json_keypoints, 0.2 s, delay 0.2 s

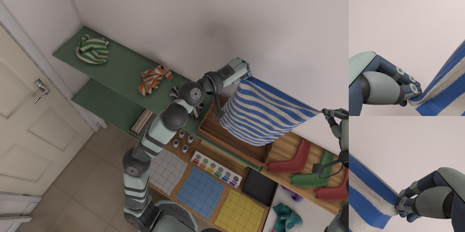R 575 -119 950, 69 44 -57, 51 25 82, 0, tips 14 42 104, 19 47 107, 3 37 104, -11 38 102. L 573 127 953, 71 -40 -58, -54 23 -81, 0, tips 16 -37 105, 18 -44 106, 3 -37 105, -10 -38 102. Base. Camera 130 147 1431, 39 17 -91, 52 -85 6
{"right": {"points": [491.9, -171.6, 1018.3, 570.2, -121.6, 941.6, 580.5, -116.5, 958.0], "thumb": [13.7, 41.9, 103.9], "index": [18.8, 47.1, 106.8], "middle": [2.7, 36.9, 103.7], "ring": [-10.6, 38.4, 102.4]}, "left": {"points": [488.5, 175.5, 1023.0, 568.0, 129.6, 945.1, 578.8, 125.0, 961.3], "thumb": [15.5, -37.4, 104.8], "index": [18.2, -43.8, 106.0], "middle": [2.9, -37.5, 105.3], "ring": [-10.4, -38.2, 102.1]}, "base": [0.0, 0.0, 0.000]}

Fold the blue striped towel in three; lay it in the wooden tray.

{"right": {"points": [492.1, -173.0, 1018.5, 570.8, -122.4, 942.7, 581.0, -117.5, 959.2], "thumb": [16.9, 70.3, 87.8], "index": [15.4, 23.2, 95.9], "middle": [4.1, 31.0, 99.5], "ring": [-10.6, 38.6, 102.4]}, "left": {"points": [488.8, 176.2, 1022.4, 569.1, 129.6, 945.6, 579.7, 125.2, 961.9], "thumb": [17.3, -67.9, 87.8], "index": [15.8, -23.4, 96.6], "middle": [4.5, -29.2, 99.7], "ring": [-10.4, -38.2, 102.2]}, "base": [0.0, 0.2, 0.000]}
